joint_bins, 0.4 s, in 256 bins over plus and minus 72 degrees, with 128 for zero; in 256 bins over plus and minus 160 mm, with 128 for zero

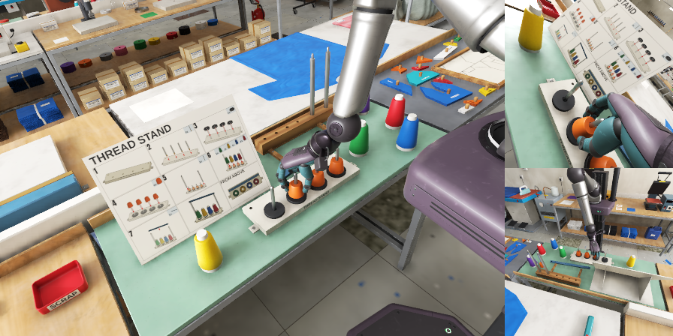R joints -1 65 16 115 -12 -31 -25, 445 183 61, 0 0 -100, 76 65 0, 33, tips 16 20 125, 24 68 126, 7 68 125, -10 43 56, -22 42 51. Torso joints 845. Base. Camera -110 528 690, 71 -29 -64, -46 -88 -11

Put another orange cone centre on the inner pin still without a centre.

128 129 128 127 128 128 128 49 127 120 129 129 133 130 128 130 129 128 128 128 128 128 128 128 128 128 128
